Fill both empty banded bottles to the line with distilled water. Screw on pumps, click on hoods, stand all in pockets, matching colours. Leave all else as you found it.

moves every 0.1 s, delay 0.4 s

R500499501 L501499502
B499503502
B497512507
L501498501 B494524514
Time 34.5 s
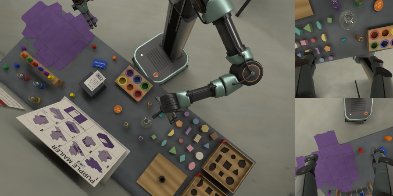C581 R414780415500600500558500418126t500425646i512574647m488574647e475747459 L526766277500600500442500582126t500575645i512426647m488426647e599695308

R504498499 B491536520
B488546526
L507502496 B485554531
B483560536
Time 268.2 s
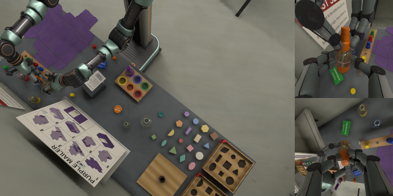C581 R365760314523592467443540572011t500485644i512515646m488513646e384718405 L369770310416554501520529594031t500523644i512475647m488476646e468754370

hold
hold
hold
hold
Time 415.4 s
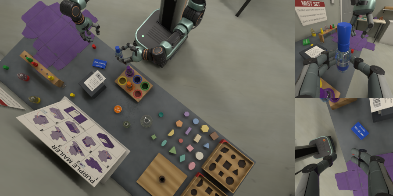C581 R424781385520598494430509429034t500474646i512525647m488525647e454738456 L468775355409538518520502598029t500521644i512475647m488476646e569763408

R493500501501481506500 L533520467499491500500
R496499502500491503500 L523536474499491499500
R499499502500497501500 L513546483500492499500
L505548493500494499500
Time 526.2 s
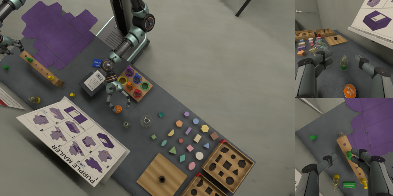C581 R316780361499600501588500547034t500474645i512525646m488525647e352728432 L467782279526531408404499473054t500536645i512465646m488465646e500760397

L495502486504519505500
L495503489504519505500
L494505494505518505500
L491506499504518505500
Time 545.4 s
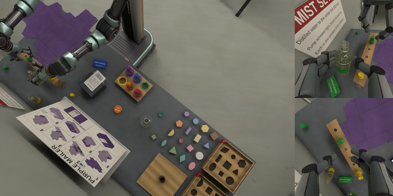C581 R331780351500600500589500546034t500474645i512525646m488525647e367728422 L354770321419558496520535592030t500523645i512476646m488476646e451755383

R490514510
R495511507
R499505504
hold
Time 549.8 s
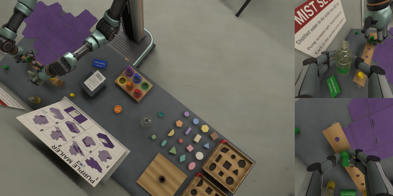C581 R324800354500600500589500546014t500485644i512516646m488515646e362727424 L353770321419558496520535592030t500523645i512476646m488476646e451755383

R501488502 L503506500501500501500
R501479502 L502506500503500502500
R501472502 L500501502505499504500
R502463502 L498495503505500504500
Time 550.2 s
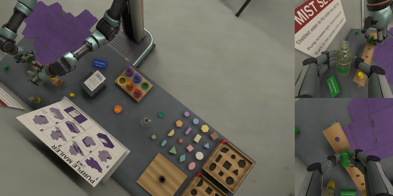C581 R324799354500600500589500546013t500485645i512515646m488515646e362728424 L354770321419558496520535592030t500523645i512476646m488476646e451755383

R502457502 L497492505
R502454501500501499500t500522489m500480491 L497492503501500501500
R503455499499504498500t500525487i500481492m500478490
R505461496498509496500t500526486i500480491m500476489
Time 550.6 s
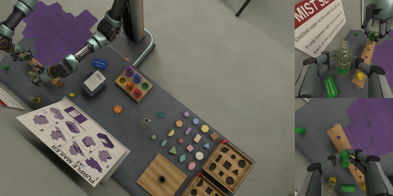C581 R324789354500600500589500546013t500485644i512515646m488515646e364730425 L353772321416555498518530593030t500523645i512476646m488476646e453755382

R508469492496513495500
R509474490496516494500 L501498502
R510474490496517493500
R510474490496517492500
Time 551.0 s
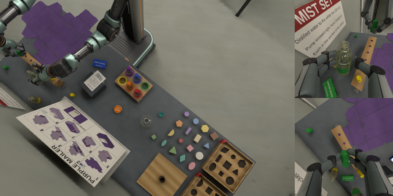C581 R326771353503600498592498540012t500485644i512515645m488515646e363727423 L352770321416554499518530594030t500523645i512476646m488476646e452755382

R510474490495517492500
R510474490496517492500
R510474490496517492500
R510474489496517492500
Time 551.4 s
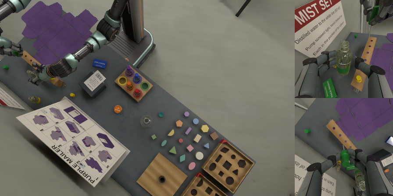C581 R329761349511599491598491518012t500485644i512515645m488515646e362722421 L353770322416554499518530594030t500523645i512476646m488476646e452755382

R510474489496517492500
R511474489496517492500
R513475488496517492500
R513477488496515493500
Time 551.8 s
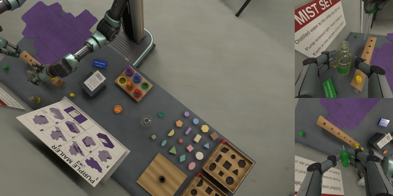C581 R333752344518597483598482498012t500485644i512515645m488515646e361719421 L353770322416554499518530594030t500523645i512476646m488476646e452755382

R513479489496514493500
R509485492497510494500
R507489495498507496500
R504494499499504498500 L500499501
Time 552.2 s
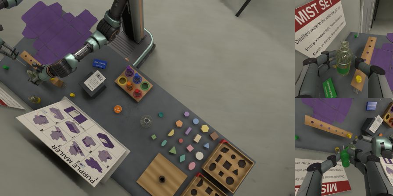C581 R338741338524593472592469474012t500485644i512515645m488515646e361716419 L352770322416554499518530594030t500523645i512476646m488476646e452755382

R502497501
hold
hold
hold
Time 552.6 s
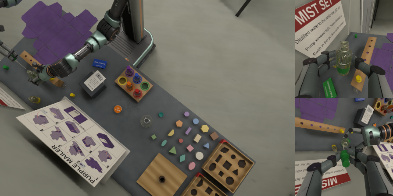C581 R341736335525591466586463465012t500485644i512515645m488515646e362715419 L353770322416554499518530594030t500523645i512476646m488476646e452755382

hold
hold
hold
Rm500476488
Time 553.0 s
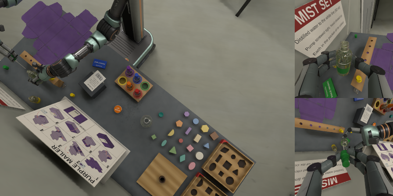C581 R341736335526591466586463465012t500485644i512515645m488515646e362715419 L352770322416554499518530594030t500523645i512476646m488476646e452755382

hold
hold
hold
Ri500480491m500475487
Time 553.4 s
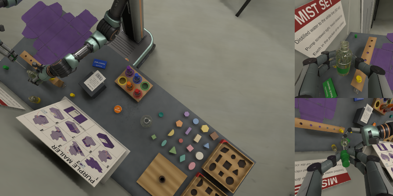C581 R341736335526591466586463465012t500485644i512515645m488515646e362715419 L352770322416554499518530594030t500523645i512476646m488476646e452755382

Rt500527486i500479491
hold
hold
Ri500480491
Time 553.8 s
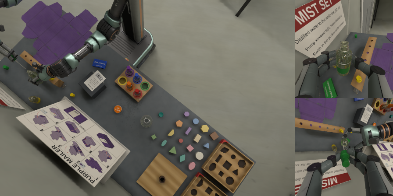C581 R341736335526591466586463465012t500485644i512515645m488515646e362715419 L352770322416554499518530594030t500523645i512476646m488476646e452755382

hold
hold
hold
hold
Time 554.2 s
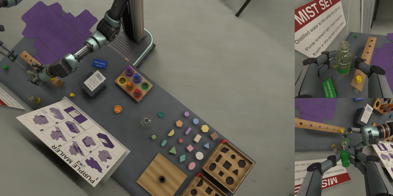C581 R341736335526591466586463465012t500485644i512515645m488514646e362715419 L352770322416554499518530594030t500523645i512476646m488476646e452755382

hold
hold
hold
hold
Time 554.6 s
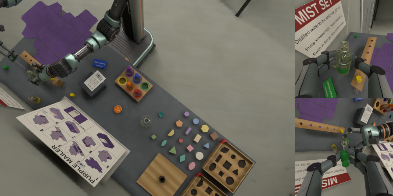C581 R341736335526591466586463465012t500485644i512515645m488514646e362715419 L352770322416554499518530594030t500523645i512476646m488476646e452755382

hold
hold
hold
hold
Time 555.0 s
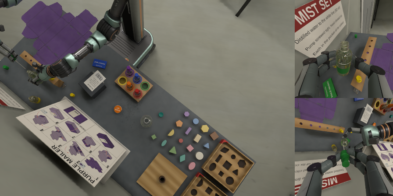C581 R341736335526591466586463465012t500485644i512515645m488514646e362715419 L352770322416554499518530594030t500523645i512476646m488476646e452755382

hold
hold
hold
hold
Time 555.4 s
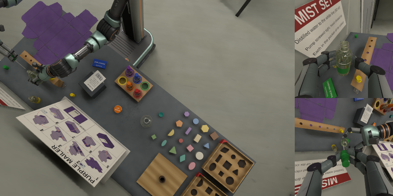C581 R341736335526591466586463465012t500485644i512515645m488514646e362715419 L352770322416554499518530594030t500523645i512476646m488476646e452755382

hold
R504501499
R507504497
R507507496501500500500
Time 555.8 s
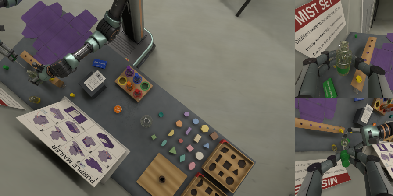C581 R341736335526591466586463465012t500485644i512515645m488514646e362715419 L352770322416554499518530594030t500523645i512476646m488476646e452755382

R506508496
R504509497
R504511498
R504517497
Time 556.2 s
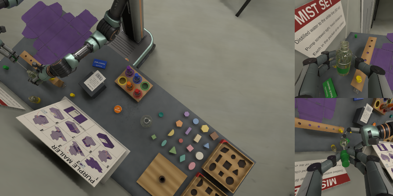C581 R342738334526591466586463465012t500485644i512515645m488514646e362716418 L352770322416554499518530594030t500523645i512476646m488476646e452755382

R505523495
R506525494m500474487
R506524493
R506520494 Lt500470486i500523492
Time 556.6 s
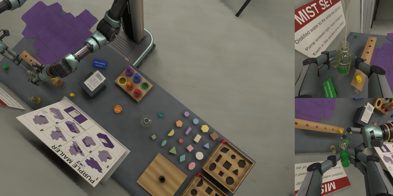C581 R344743331526591467586463465012t500485644i512515645m488514646e364716418 L352770322416554499518530594030t500523645i512476646m488476646e452755382

R505515496
R504510498
R503507499499500501500
R502504500498497502500
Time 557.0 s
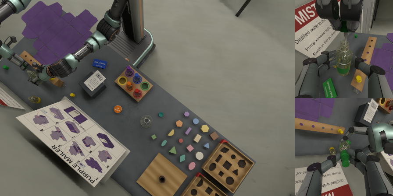C581 R346754328526591467586463465012t500485644i512515645m488514646e366717418 L352770321416554499518530594030t500523645i512476646m488476646e452755382

R502502501497492503500
R502502501495482506500
R502502501493473510500
R501501501491467512500
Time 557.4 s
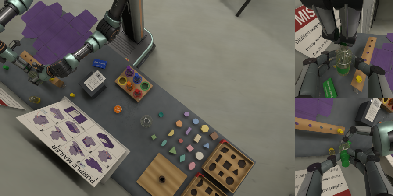C581 R347757327525591467587464466012t500485644i512515645m488514646e367718418 L353770321416554499518530594030t500523645i512476646m488476646e452755382

R502501501490465513500
R502501501490464514500
R502500500490463514500
R502500501490465513500
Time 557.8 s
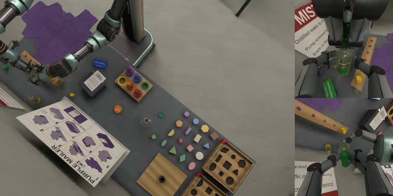C581 R348759326526591467596473501012t500485644i512515645m488514646e366717417 L352770322416554499518530594030t500523645i512476646m488476646e452755382

R501500501490466513500
R501500502492471511500
R501500502494477508500
R501500502497487505500
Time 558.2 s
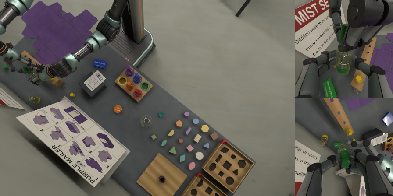C581 R348759325525591467586495551012t500485645i512514645m488514646e366717417 L352770322416554499518530594030t500523645i512476646m488476646e452755382

Ri500478490m500479488
R501500502499499501500
R501500503
hold
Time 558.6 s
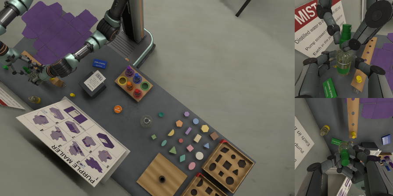C581 R348759325526591467565509575012t500485645i512516646m488511645e366716417 L352770322416554498517530594030t500524645i512477645m488477645e452755383

hold
hold
hold
hold
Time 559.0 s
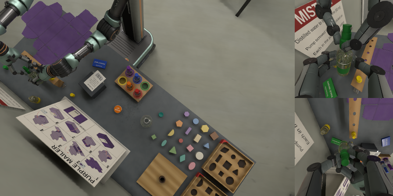C581 R348759325526591467565509575012t500485645i512516646m488511645e367717417 L352770321416554498517530594030t500524645i512477645m488477645e452755383

R500500502504513496500
R500500502508527490500
R500500502511540486500
R500500503513547483500
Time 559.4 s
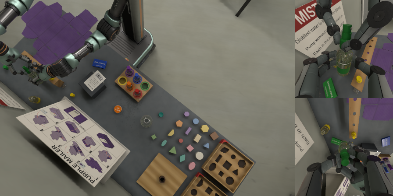C581 R348759325526591467565509575012t500485645i512516646m488511645e367717417 L352770321416554498517530594030t500524645i512477645m488477645e452755383

R500500503514552481500
R500500504514553481500
R500501504514552481500
R501500503515552481500
